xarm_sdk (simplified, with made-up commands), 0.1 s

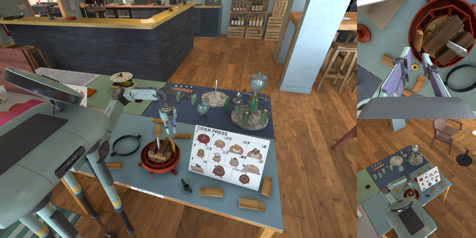R 494 -325 216, -2 -7 -100, -70 72 -4, 22. Base. Camera -268 -670 952, 73 28 -62, 33 -94 -4
arm.set_servo_cartesian([494.0, -325.2, 216.1, -178.0, -3.5, -136.0])
arm.set_gripper_position(156)
base.move(0.0, 0.0, 0.0)

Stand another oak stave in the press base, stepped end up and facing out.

arm.set_servo_cartesian([524.3, -314.3, 212.1, -176.4, -6.9, -128.1])
base.move(-0.2, -0.2, 0.0)
